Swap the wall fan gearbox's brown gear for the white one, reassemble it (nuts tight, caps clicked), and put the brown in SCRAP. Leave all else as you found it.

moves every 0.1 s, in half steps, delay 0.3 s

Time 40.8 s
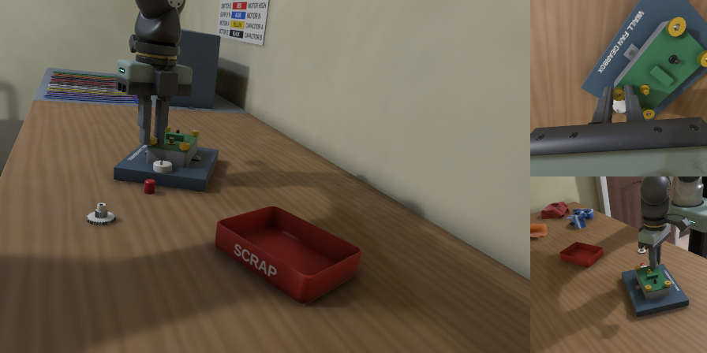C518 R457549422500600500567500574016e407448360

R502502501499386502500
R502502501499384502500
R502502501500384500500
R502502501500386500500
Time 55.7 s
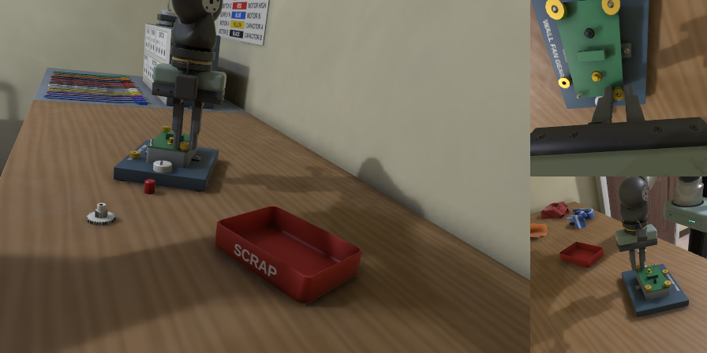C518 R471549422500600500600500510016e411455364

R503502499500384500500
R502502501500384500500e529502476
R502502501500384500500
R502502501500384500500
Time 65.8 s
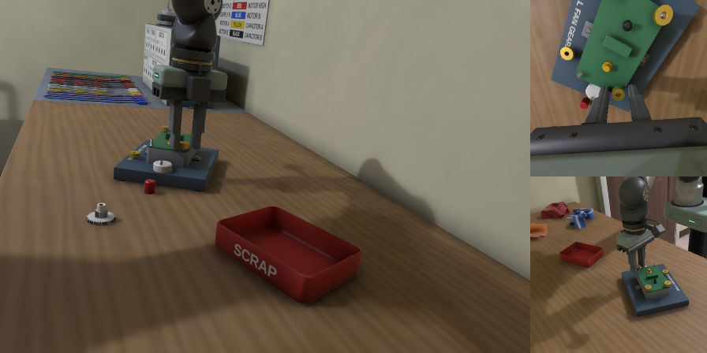C518 R471549422500600500591500542027e415454361

R500500500500514500500
hold
hold
R500500500500498500473
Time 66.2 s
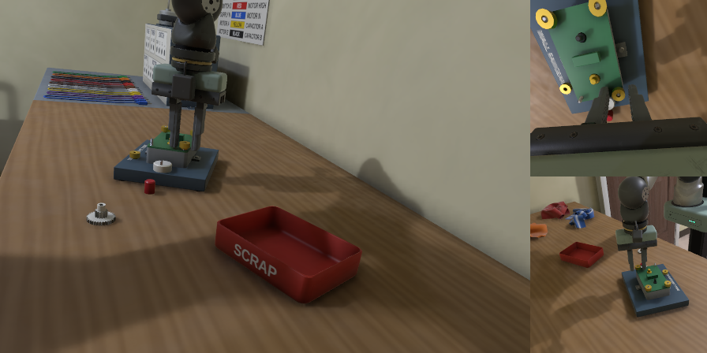C518 R471549422500600500599500487027e411455364

hold
hold
hold
R500500500500482500500
R500500500500436500500
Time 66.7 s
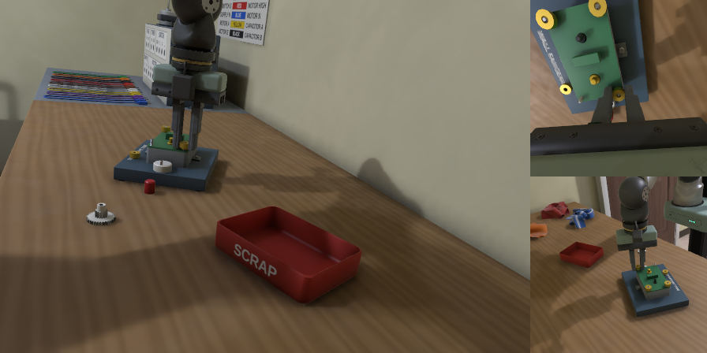C518 R471549422500600500599500487016e411455364

R501500498500398500500
R501500498500386500500
R501500498500386500500
R502500501500386500500
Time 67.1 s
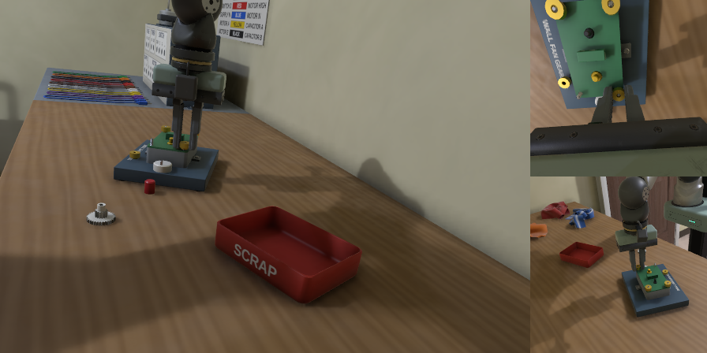C518 R471549422500600500600500510016e412455363

R502500501500384500500
R502500501500384500500
R502500501500386500500
R502500501500386500500e529504476
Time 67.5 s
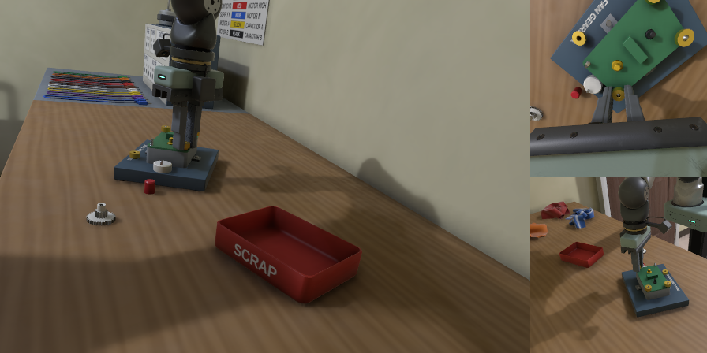C518 R471549422500600500555500583016e417454359

R502500501500384500500
R502500501500384500500
R502500501500386500500
R502500501500384500500
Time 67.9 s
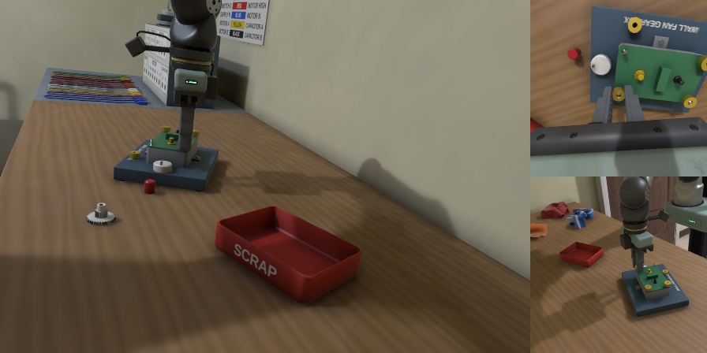C518 R471549422500600500469500595016e422454354

R502500501500384500500
R502500501500384500500
R501500503500384500500
R501500503500386500500
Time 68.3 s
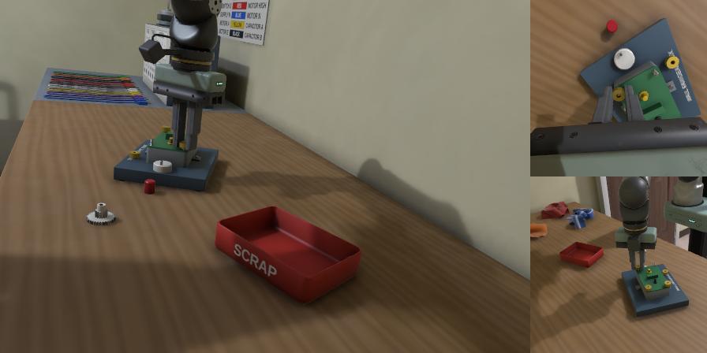C518 R471549422500600500406500535016e428456350

R499500502500386500500
R500500500500384500500
R500500500500384500500e527522482
R499502502500384500500
